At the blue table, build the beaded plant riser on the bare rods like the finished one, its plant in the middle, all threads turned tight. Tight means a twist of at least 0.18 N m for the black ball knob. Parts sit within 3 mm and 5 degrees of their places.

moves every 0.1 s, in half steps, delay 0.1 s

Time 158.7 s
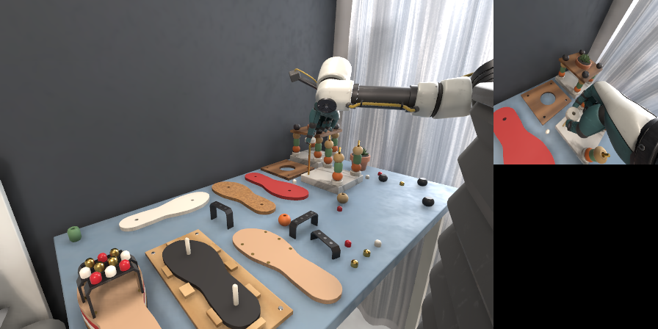C520 R549550446473595515544499590016t515524625i515566626m506544567r490542560l479540555e615513367

R496498501
R494498499
R496496498
R498496497
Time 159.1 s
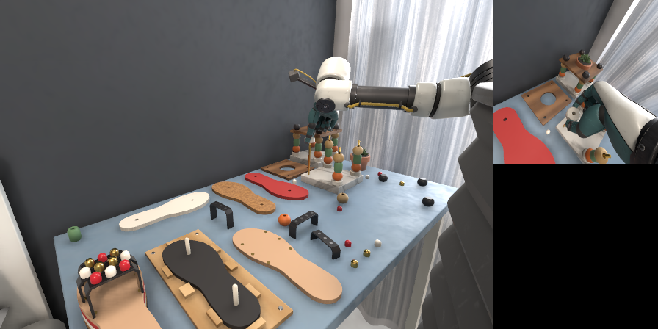C520 R549550446473595514544499590016t515524625i515566626m506544567r490542560l479540555e614513367

R500498497
hold
R500498497
hold
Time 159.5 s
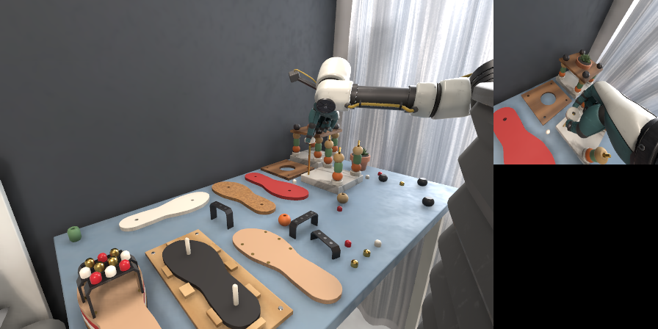C520 R549550446473595514544499590016t515524625i515566626m506544567r490542560l479540555e614513366

hold
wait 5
R499510498
R499528498
R500550497
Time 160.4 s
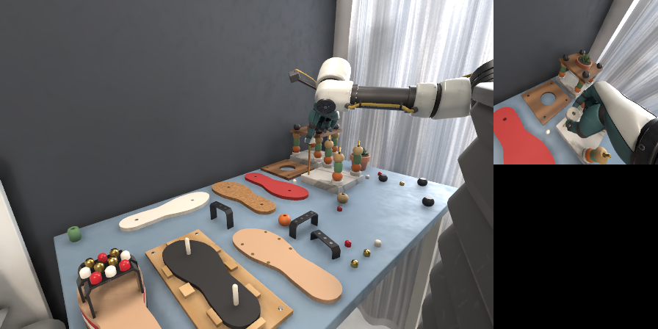C520 R549551446473595514544499590016t515524625i515566626m506544567r490542560l479540555e614513366

R498564497
R498572497
R499574498
R500566497t502505499i501493498
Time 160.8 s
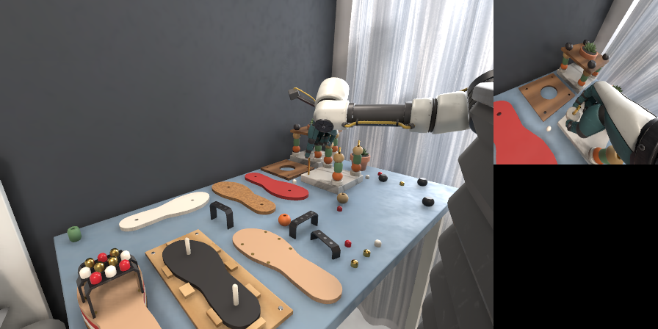C520 R549564446474595514544499590016t515524625i515566626m506544567r490542560l479540555e610518361

R498554497t502506499i501492498m500500499r500500499l500500499
R498536497i500493498l500501499
R499524498t501504499
Rt501505499i501492498
